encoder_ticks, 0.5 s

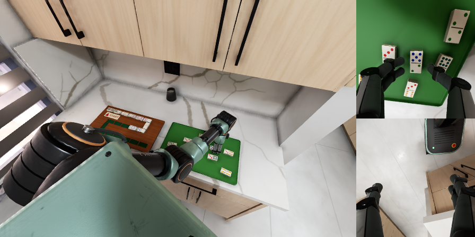R joints -34 7 140 0 -106 -83, 228 -272 118, 0 -10 -100, 5 99 -10, 126, tips 0 -75 146, 12 74 147, -12 74 147. L joints 30 -10 57 -8 -88 -147, 570 153 41, 0 0 -100, 88 47 0, 43, tips 0 31 146, 12 -29 147, -12 -29 147. Torso joints 945. Base. Head 40 50. Camera 112 49 783, 49 42 -76, 64 -77 0
1658,2123,3646,2045,840,1100,126,0,-75,146,12,74,147,-12,74,147,2393,1940,2701,1953,1046,375,43,0,31,146,12,-29,147,-12,-29,147,945,0,0,2048,2504,2614

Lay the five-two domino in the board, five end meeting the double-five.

1657,2124,3646,2046,840,1101,126,0,-75,146,12,74,147,-12,74,147,2402,1947,2651,1963,1090,372,21,0,19,146,12,-19,147,-12,-18,147,945,0,0,2048,2502,2614
